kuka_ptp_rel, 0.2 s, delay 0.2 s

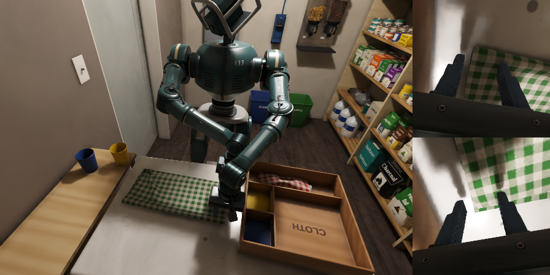R joints 85 -5 -106 66 -89 78 -107, 466 65 884, 0 -8 -100, -3 -100 8, 42. L joints 82 2 -102 36 -81 74 31, 607 59 881, -1 -7 -100, -4 -100 7, 45. Torso joints 433. Base. Camera 1021 48 1535, -79 -10 -61, -15 99 2

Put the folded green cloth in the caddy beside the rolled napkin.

R: PTP_REL {A1 -0.88, A2 -0.37, A3 -0.46, A4 -1.02, A5 -0.35, A6 -0.63, A7 -0.44}
L: PTP_REL {A1 -0.92, A2 -0.72, A3 -0.07, A4 -1.66, A5 -0.05, A6 -0.51, A7 -0.91}
